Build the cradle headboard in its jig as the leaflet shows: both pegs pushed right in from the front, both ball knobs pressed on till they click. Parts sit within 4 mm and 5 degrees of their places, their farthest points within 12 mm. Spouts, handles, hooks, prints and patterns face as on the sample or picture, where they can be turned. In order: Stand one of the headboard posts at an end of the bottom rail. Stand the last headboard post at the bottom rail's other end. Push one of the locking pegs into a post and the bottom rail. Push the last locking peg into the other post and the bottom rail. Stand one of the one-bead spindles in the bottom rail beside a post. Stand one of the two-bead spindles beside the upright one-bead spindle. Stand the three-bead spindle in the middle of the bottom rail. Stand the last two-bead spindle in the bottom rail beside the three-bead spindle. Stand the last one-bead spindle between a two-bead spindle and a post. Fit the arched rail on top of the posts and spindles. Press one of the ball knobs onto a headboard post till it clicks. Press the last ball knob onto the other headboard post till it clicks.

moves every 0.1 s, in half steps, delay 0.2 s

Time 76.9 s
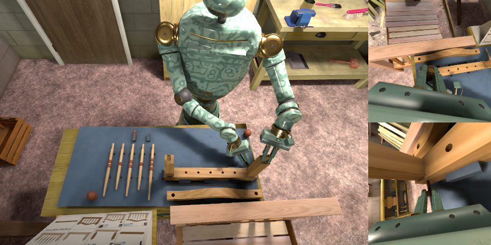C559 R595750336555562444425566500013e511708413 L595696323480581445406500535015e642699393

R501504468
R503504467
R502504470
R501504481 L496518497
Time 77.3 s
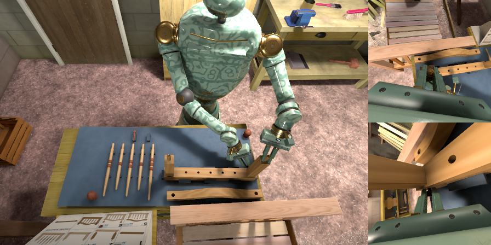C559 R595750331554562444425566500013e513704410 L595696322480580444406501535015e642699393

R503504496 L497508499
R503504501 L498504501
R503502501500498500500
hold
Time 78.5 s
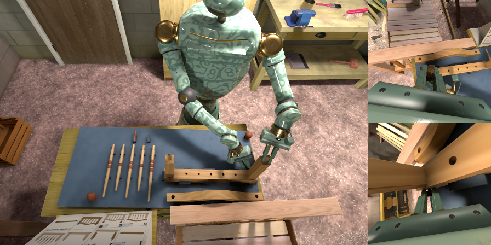C559 R595750328555563445425566500012e516699407 L595696322480579441407502535015e642700395

hold
hold
hold
R501502497
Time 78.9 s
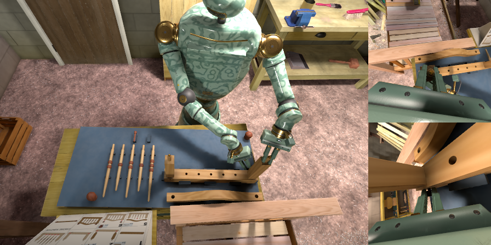C559 R595750328555563445425566500012e515700407 L596696321479579442407502536015e643700394

hold
hold
hold
R502500499
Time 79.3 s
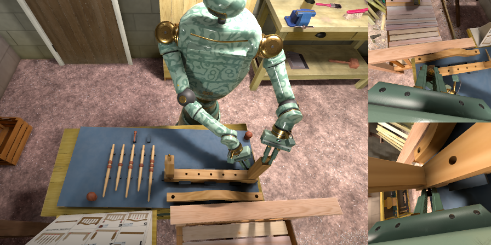C559 R595750328555563445425566500012e515700407 L596696321479579442407501536015e643700394

hold
hold
hold
hold
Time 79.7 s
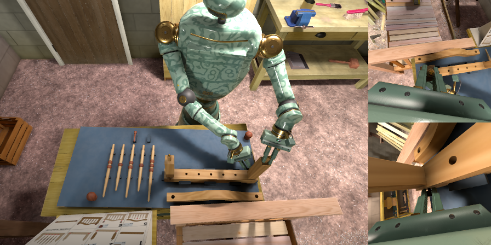C559 R595750328555563445425566500012e515700407 L596696321479579442407501536015e643700394

R500500500500500500510 L503506496
L502506495
R501504502 L502506490
R503508505 L501506488
R503508514 L501506488
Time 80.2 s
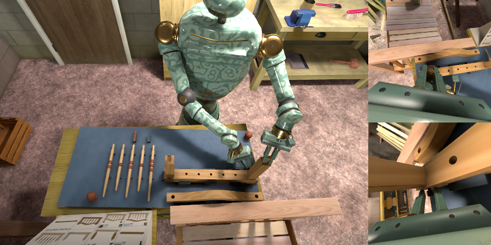C559 R595750328555563445425566500022e515700407 L596696321479579443407501536015e643699394

R503504523 L501506488
R501502520 L501506488
R502502512 L502506490
R501502506
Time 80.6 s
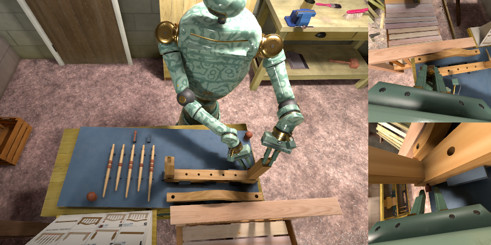C559 R596751331555563445424566500022e514702409 L596696319479580444407500536015e642698393

hold
hold
hold
hold
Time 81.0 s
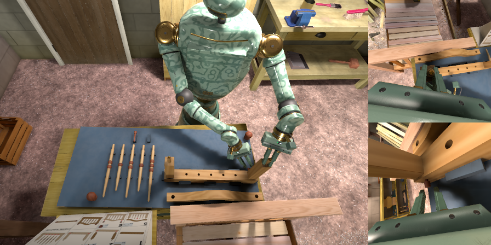C559 R596752333555563445424566500022e513704410 L596696319479581445407500536015e641698392

hold
R501502497
R502502495
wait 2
R500502500
hold
R499502498500500500478 L501508493
R502500499 L501520493
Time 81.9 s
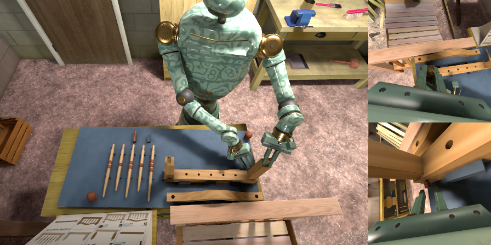C559 R596752333555563445424566500022e513704410 L596696319479581445407500536015e641698392

R503500501502500499500 L501532493
L503534492
R502502495 L502536490
R502504486
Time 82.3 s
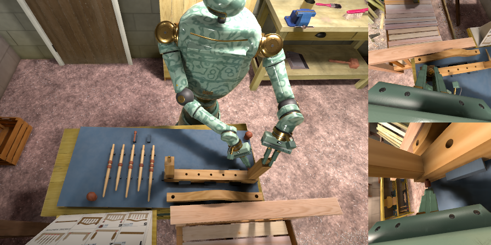C559 R596751334555563445425566500000e513703410 L596696319479580444407501536015e642699393

R501502477
R501502472501498502500
R499502469
R498502474
